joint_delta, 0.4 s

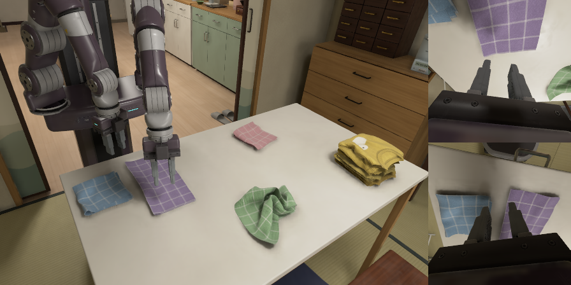R joints -28 28 -13 141 2 23 6, 320 -49 876, 0 2 -100, -36 93 1, 33. L joints -20 48 -11 98 -1 31 0, 544 19 879, 23 -7 -97, 35 94 1, 33. Torso joints 626. Base. Camera 1127 -213 1420, -69 47 -56, 54 84 4

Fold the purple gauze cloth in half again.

R506498500485494511353503 L558485503508575541240503 B500500500
